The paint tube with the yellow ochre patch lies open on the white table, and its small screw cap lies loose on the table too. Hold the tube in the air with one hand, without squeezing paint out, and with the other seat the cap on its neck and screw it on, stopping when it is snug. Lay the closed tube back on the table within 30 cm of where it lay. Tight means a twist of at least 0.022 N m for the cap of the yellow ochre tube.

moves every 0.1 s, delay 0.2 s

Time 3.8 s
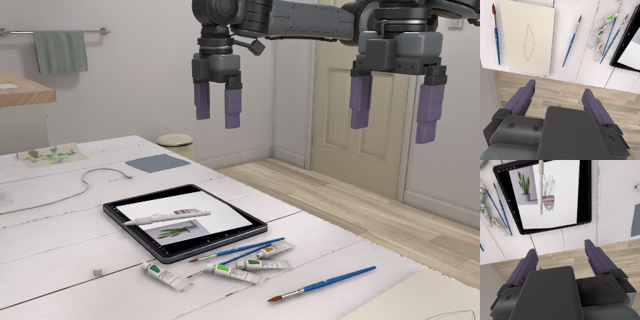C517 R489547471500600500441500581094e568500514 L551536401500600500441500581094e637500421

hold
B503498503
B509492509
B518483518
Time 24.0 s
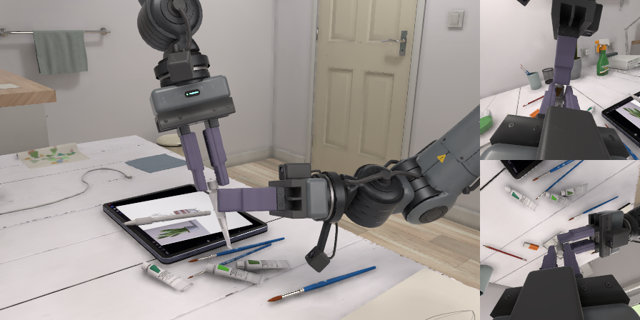C517 R491550387525594476587489548018e440451460 L492554386403494478477535591020e606502388

R500499500488453511500
R500500500493471507500
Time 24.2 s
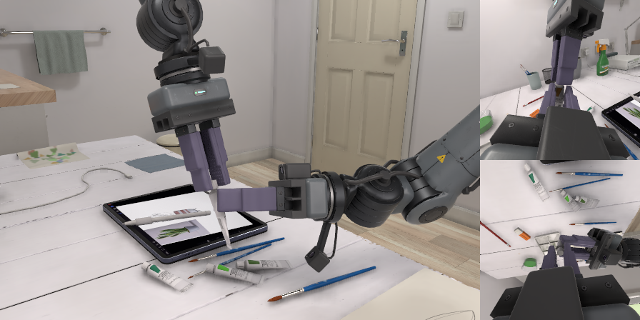C517 R491550387524594476570500572018e440449459 L492554386403494478477535591020e606502388

hold
R500500500499499500500
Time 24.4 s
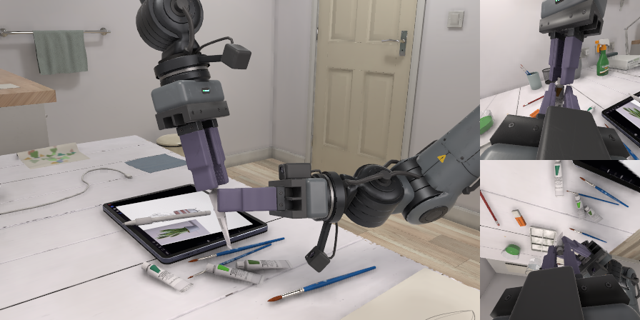C517 R491550387525594477534514593018e440445457 L492554386403494478477535591020e606502388

hold
hold
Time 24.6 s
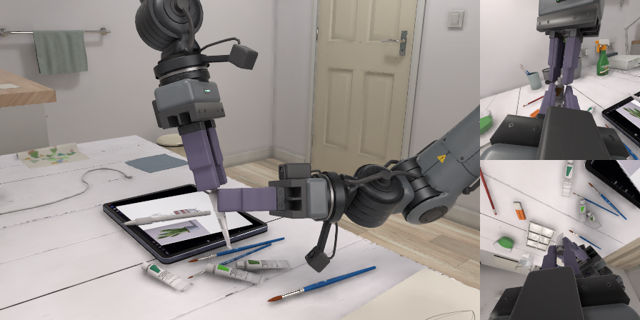C517 R491550387525594477530515594018e440445457 L492554386403494478477535591020e606502387

hold
R500500501500500500497
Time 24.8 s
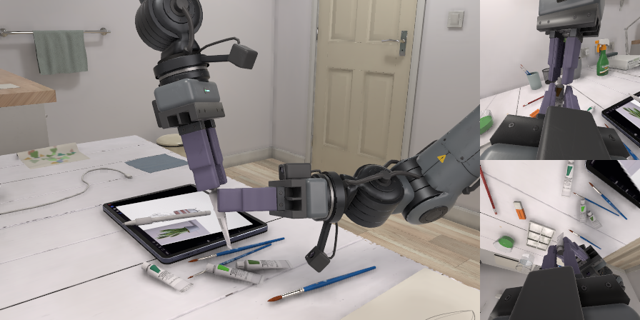C517 R491550387525594476530516594018e440445457 L492554386403494478477535591020e606502387

R500500501500500500496
hold
hold
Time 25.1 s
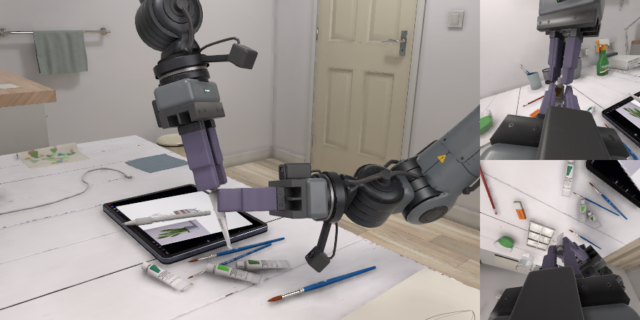C517 R491550387525594476530516594018e440445457 L492554386403494478477535591020e606502387

hold
R500500500500500500497
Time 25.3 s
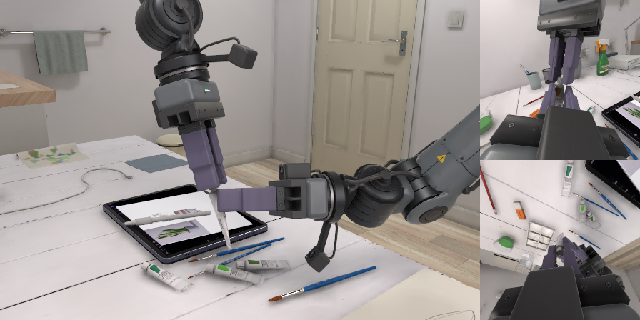C517 R491550387525594476530516594017e440445457 L492554386403494478477535591020e606502387

hold
hold
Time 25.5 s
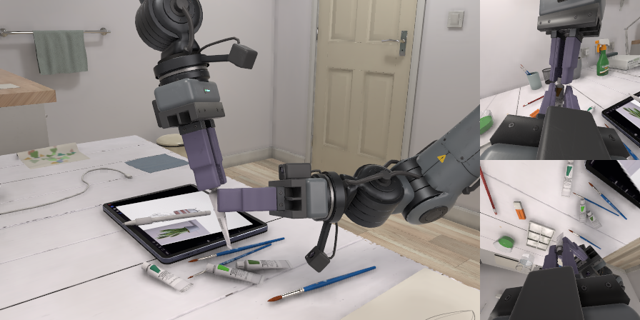C517 R491550387525594476531516594014e440445457 L492554386403494478477535591020e606502387

R500500500501504499500
R500500500506521495500
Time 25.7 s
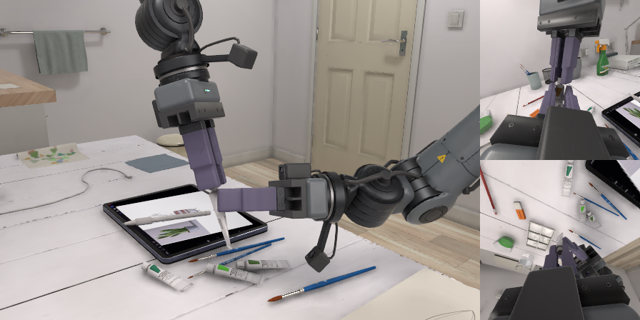C517 R491550387525594476531516594012e440445457 L492554386403494478477535591020e606502387

R500500500511540490500
R500500500513548488500
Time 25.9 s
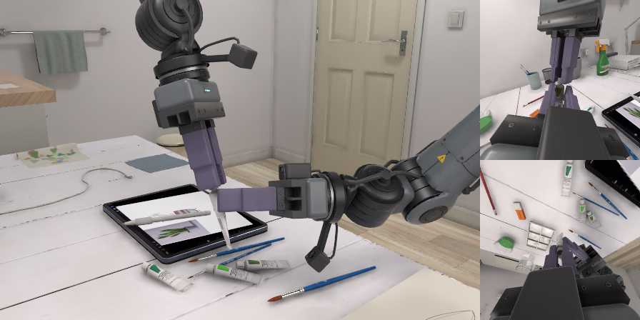C517 R491550387525594476537514592012e440446458 L492554386403494478477535591020e606502387

R500500500513549488500
R500500500513550488500
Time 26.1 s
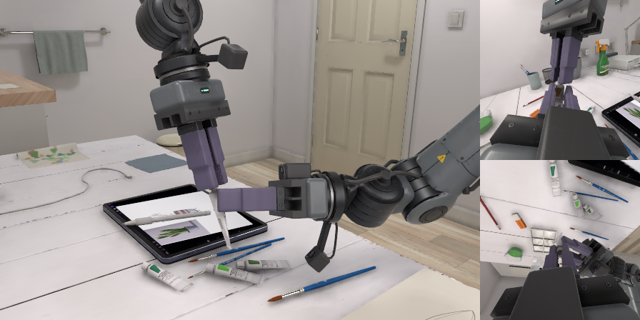C517 R491550387525594476560504580012e440448459 L492554386403494478477535591020e606502387

R500500500513550488500e500513506
R500500500513550487500
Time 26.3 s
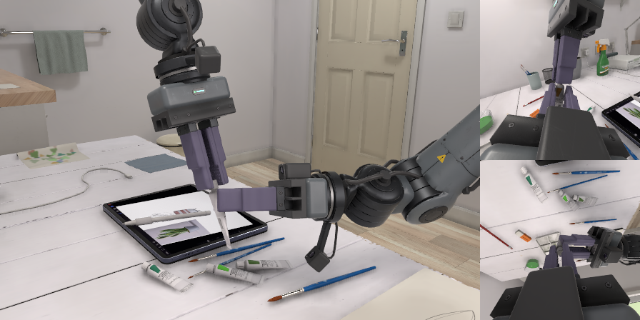C517 R491550387525594477585491553012e439452461 L492554386403494478477535591020e606502387

R500500499513550487500
R500500500513549488500
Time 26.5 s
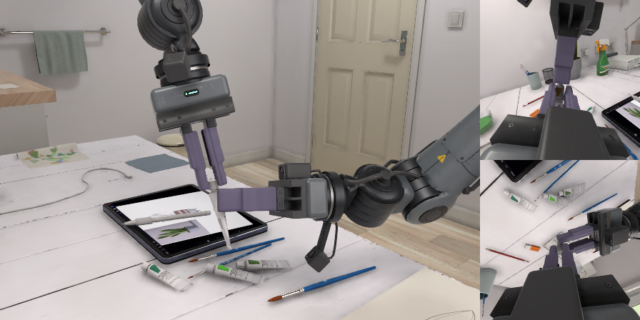C517 R491550387525594476597476506012e439456463 L492554386403494478477535591020e606502387

R500500500513549488500
R500500500513550488500
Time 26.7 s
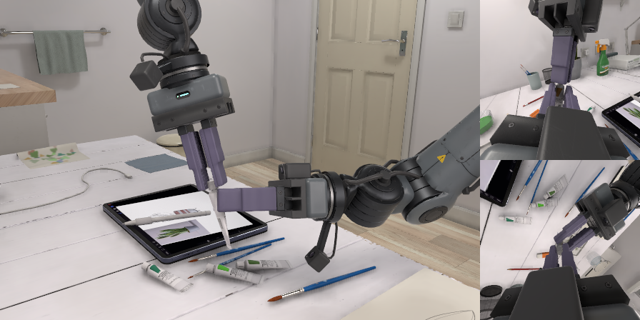C517 R491550387525594476592469476012e440458464 L492554386403494478477535591020e606502387

R500500500513550488500
R500500500513549488500e503511504
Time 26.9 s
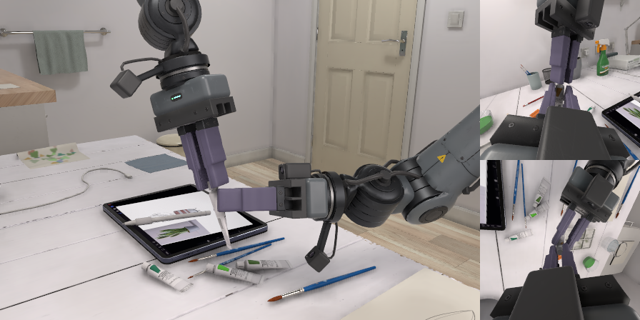C517 R491550387525594476567466434012e441464466 L492554386403494478477535591020e606502387

R500501500513549487500
R500500499513550487500
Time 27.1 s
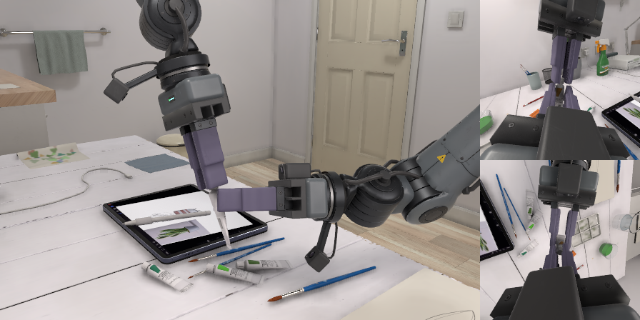C517 R491550387525594476542467415012e441465467 L492554386403494478477535591020e606502387

R500500500513550488500
R500500500513550488500
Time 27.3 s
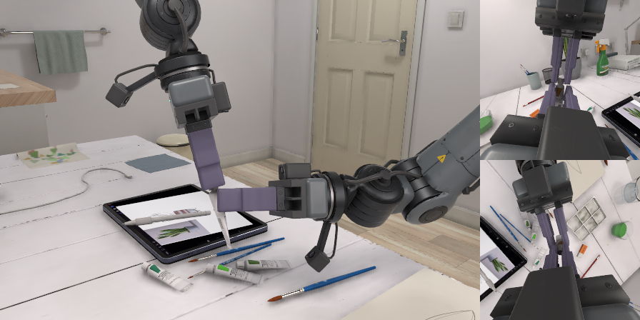C517 R491550387525594476505474404012e442468468 L492554386403494478477535591020e606502387

R500501500514550487500
R500501500514550487500
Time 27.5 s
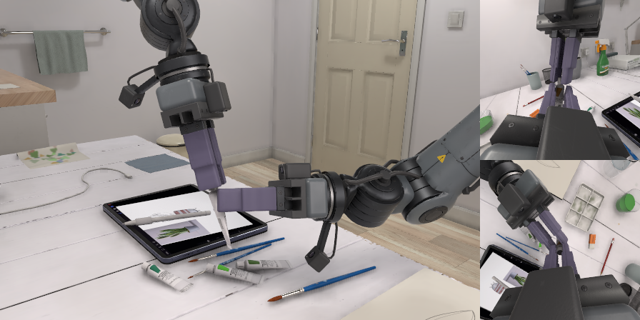C517 R491550387524594476457488411012e443472469 L492554386403494478477535591020e606502387

R500500500513549488500e505509503
R501500500513549488500
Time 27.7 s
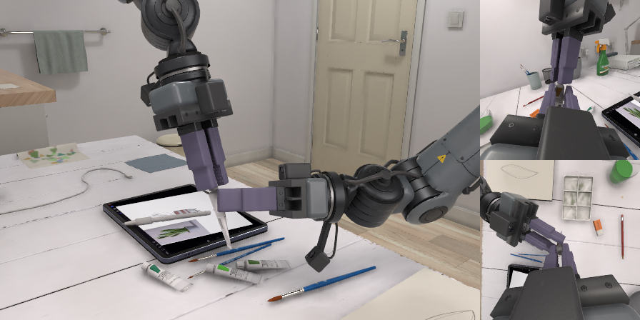C517 R491550387525594476426503433012e445476470 L492554386403494478477535591020e606502387

R500500500513549488500
R500500500513549488500
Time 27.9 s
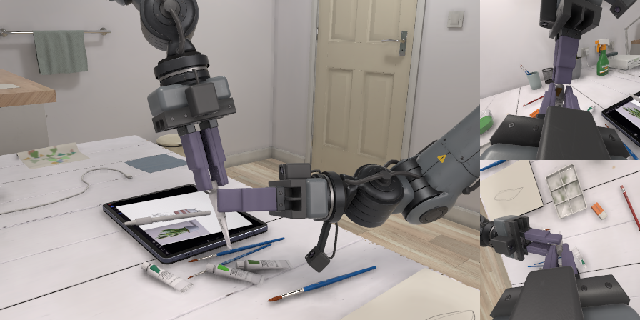C517 R491550387525594476407516466012e446477470 L492554386403494478477535591020e606502388

R500500500512546488500
R500500500507529493500
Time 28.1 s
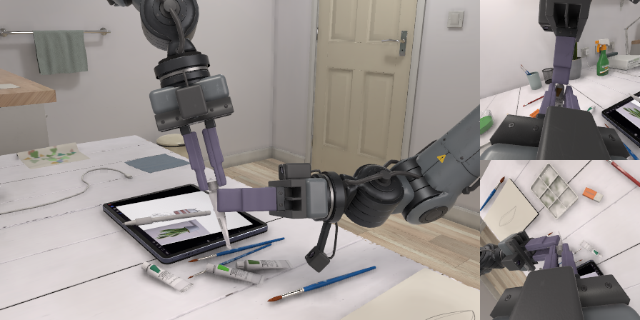C517 R491550387525594477403524494012e447479471 L492554386403494478477535591020e606502388

hold
R500500499
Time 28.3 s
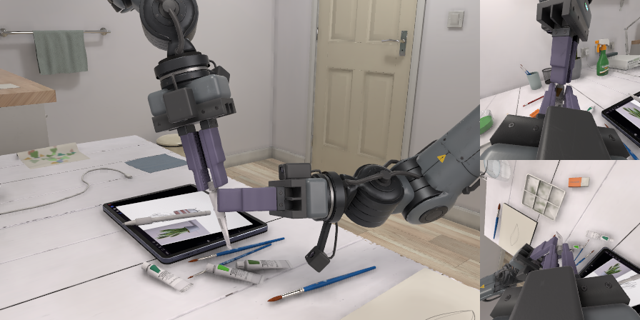C517 R491550387525594476410532531012e449482472 L492554386403494478477535591020e606502388

R500500499500500500500
R500500500500501499500
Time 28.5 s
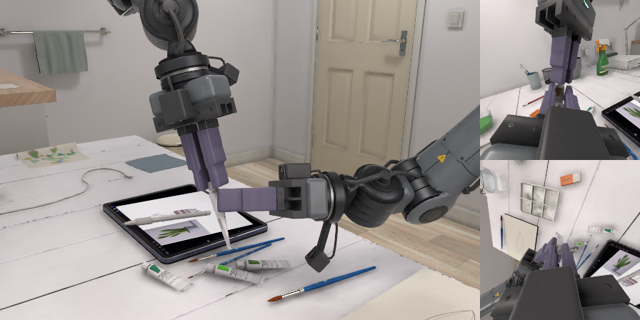C517 R491550387524594476414532539012e449482472 L492554386403494478477535591020e606502388

R500500500501505499500
R500500500503508498500
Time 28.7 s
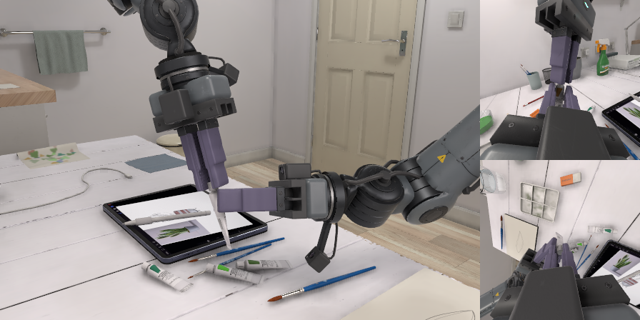C517 R491550387525594476414532540012e449482472 L492554386403494478477535591020e606502388

R501500500503510497500
R500500499502510498500
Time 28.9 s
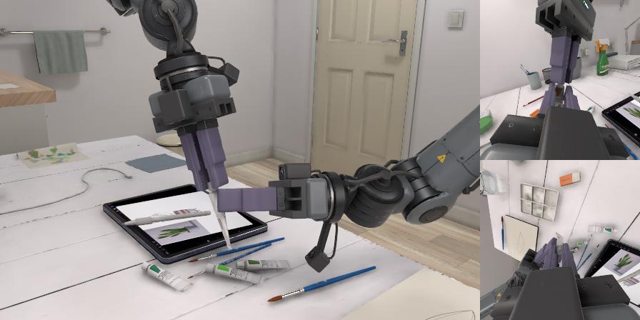C517 R491550387525594476416533543012e449482472 L492554386403494478477535591020e606502388

R500501500501506499500
hold
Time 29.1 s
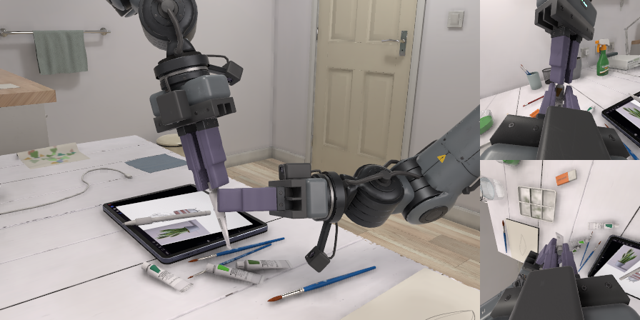C517 R491550387525594476420534549012e450483472 L492554386403494478477535591020e606502388

R500500500
hold
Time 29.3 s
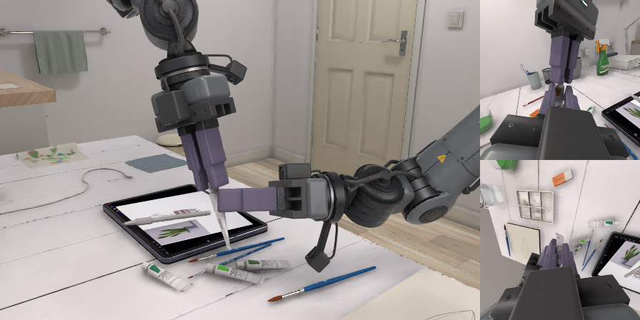C517 R491550387525594476423534554012e450483472 L492554386403494478477535591020e606502388

R500500500501501500497
R500500500501503499500
R500500500501506498507
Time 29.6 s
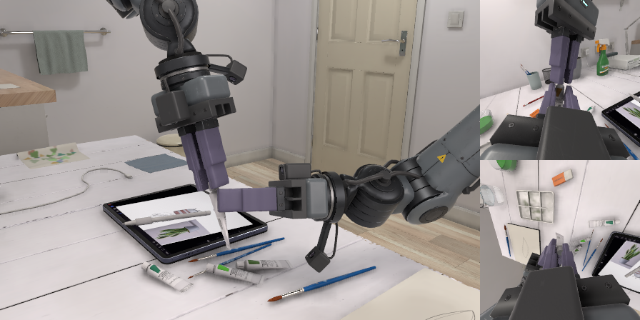C517 R491550387525594476423534554012e450483472 L492554386403494478477535591020e606502388

R500501500502507498500
R500501500502507498500
